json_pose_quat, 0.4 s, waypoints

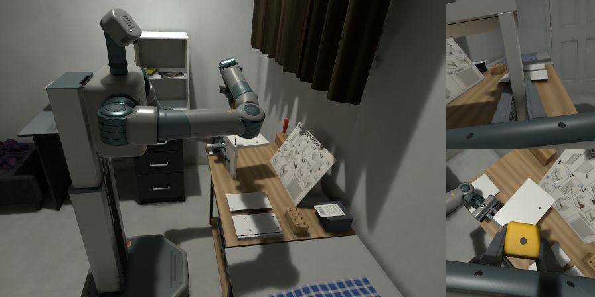R 553 200 386, 28 26 -92, 68 -74 0, 42. L 540 240 86, 17 -98 1, -98 -17 1, 16. Base. Camera 263 -1051 909, 15 86 -50, 99 -15 4
{"right": {"position": [0.553, 0.200, 0.386], "rotation": [0.071, -0.914, -0.355, -0.182], "gripper": 0.042}, "left": {"position": [0.540, 0.240, 0.086], "rotation": [0.459, 0.543, -0.450, 0.540], "gripper": 0.016}, "base": [0.000, 0.000, 0.000]}

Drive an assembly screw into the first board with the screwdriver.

{"right": {"position": [0.553, 0.200, 0.378], "gripper": 0.032}, "left": {"position": [0.540, 0.240, 0.085], "rotation": [0.457, 0.544, -0.453, 0.539], "gripper": 0.000}}
